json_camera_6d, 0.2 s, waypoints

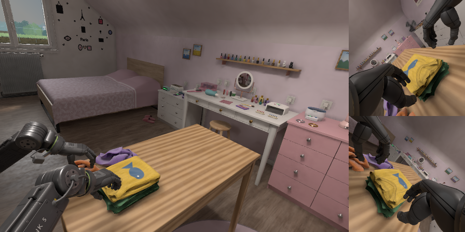R -220 240 588, 2 82 57, 44 -52 73, 31, tips 12 17 104, 18 61 105, 3 61 105, -11 61 102, -23 63 91. L -331 190 685, 14 87 47, -89 32 -33, 30, tips 13 -18 104, 18 -61 106, 3 -61 105, -10 -61 102, -23 -62 92. Base. Camera 1387, 8 -92 -37
{"right": {"position": [-0.220, 0.240, 0.588], "rotation": [-0.896, -0.235, 0.376, 0.443, -0.521, 0.730], "gripper": 0.031, "thumb": [0.012, 0.017, 0.104], "index": [0.018, 0.061, 0.105], "middle": [0.003, 0.061, 0.105], "ring": [-0.011, 0.061, 0.102], "little": [-0.023, 0.063, 0.091]}, "left": {"position": [-0.331, 0.190, 0.685], "rotation": [0.440, 0.373, -0.817, -0.888, 0.318, -0.333], "gripper": 0.030, "thumb": [0.013, -0.018, 0.104], "index": [0.018, -0.061, 0.106], "middle": [0.003, -0.061, 0.105], "ring": [-0.010, -0.061, 0.102], "little": [-0.023, -0.062, 0.092]}, "base": [0.000, 0.000, 0.000]}

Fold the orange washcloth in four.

{"right": {"position": [-0.219, 0.240, 0.588], "rotation": [-0.896, -0.235, 0.376, 0.443, -0.521, 0.730], "gripper": 0.031, "thumb": [0.012, 0.017, 0.104], "index": [0.018, 0.061, 0.105], "middle": [0.003, 0.061, 0.105], "ring": [-0.011, 0.060, 0.103], "little": [-0.023, 0.063, 0.092]}, "left": {"position": [-0.330, 0.191, 0.685], "rotation": [0.440, 0.373, -0.817, -0.887, 0.319, -0.333], "gripper": 0.030, "thumb": [0.012, -0.017, 0.104], "index": [0.018, -0.061, 0.105], "middle": [0.003, -0.061, 0.105], "ring": [-0.010, -0.061, 0.102], "little": [-0.023, -0.062, 0.092]}, "base": [-0.004, 0.011, -0.017]}
